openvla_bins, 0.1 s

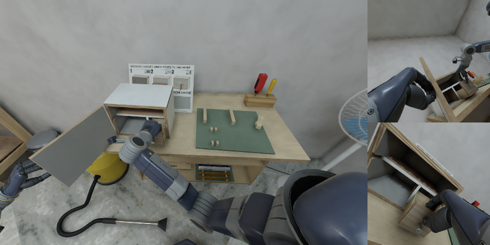R -150 54 674, 5 37 93, 13 -92 36, 9, tips 14 33 124, 24 57 126, 6 58 126, -10 42 56, -22 42 51. L -490 165 530, 67 -25 70, -20 85 50, 8, tips 19 -34 124, 20 -55 125, 4 -59 127, -12 -50 122, -28 -52 109. Base. Head -20 43. Camera 598, 0 -73 -68

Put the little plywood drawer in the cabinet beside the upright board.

129 123 134 127 128 128 0 129 126 129 128 129 128 128 128 128 128 128 128 128 128 128 128 128 128 128 128 128 0 128 128 128 128 128 128 128 128 128 128 128 128 128 128 128 128 128 128 128 128
